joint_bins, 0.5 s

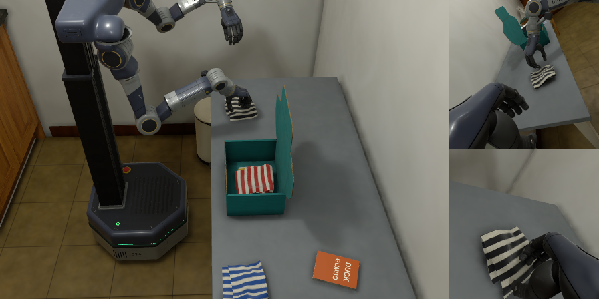R joints 7 18 -22 92 24 -73 -25, 501 -52 853, 2 3 -100, 74 67 4, 35, tips 15 22 124, 21 72 126, 4 72 125, -12 73 122, -28 75 109. L joints 57 48 -44 79 82 -99 -66, 488 286 972, 5 -17 -98, -32 93 -18, 41, tips 14 -18 124, 21 -75 125, 4 -75 125, -13 -76 122, -28 -78 109. Torso joints 610. Base. Camera 399 -1558 2044, 3 72 -69, 100 -4 0

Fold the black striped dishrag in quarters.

131 122 128 112 134 145 109 92 128 128 128 128 128 128 128 128 128 128 128 128 128 128 128 128 128 128 128 128 128 128 110 128 128 128 128 128 128 128 128 128 128 128 128 128 128 128 128 128 128 128
